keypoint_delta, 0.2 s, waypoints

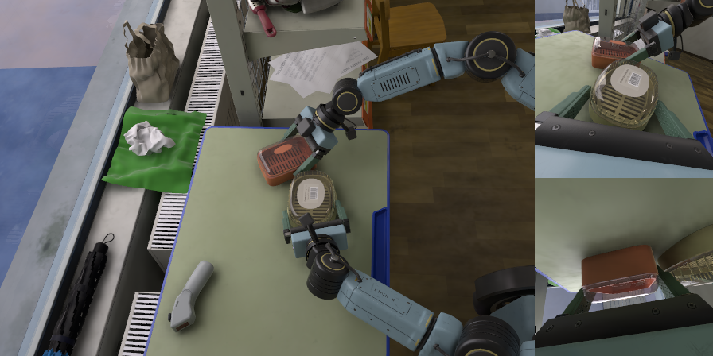R -73 970 751, -69 68 -25, 35 1 -94, 93. L -29 967 590, -12 37 92, 99 -1 13, 109. Camera 994, -11 81 58, 99 14 0

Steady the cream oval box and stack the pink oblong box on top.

R500500500502500496498500504 L500501500495500499504500500
